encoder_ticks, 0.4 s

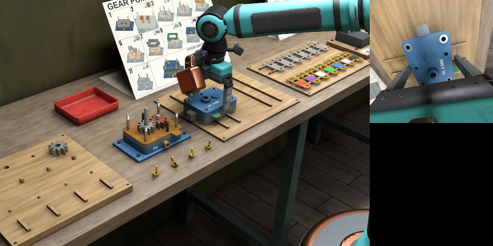R joints 35 -2 107 0 75 -64, 527 -322 55, 0 0 -100, -49 87 0, 110. Camera 937 951 795, -22 -82 -53, -97 24 3
2442,2023,3264,2048,2906,1319,110

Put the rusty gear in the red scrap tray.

2382,2048,3153,2049,2992,1440,70
